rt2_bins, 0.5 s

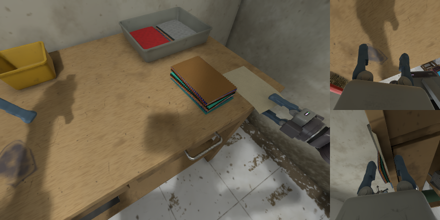R 482 -330 778, 86 49 -10, -9 -4 -99, 42. L 413 291 890, 14 -4 -99, -30 -96 0, 72. Base. Head -3 54. Camera 233 -4 1126, 58 -3 -81, -5 -100 0

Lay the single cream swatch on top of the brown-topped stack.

0 128 128 128 128 128 128 255 128 128 128 128 128 128 1 128 128 128 128 128
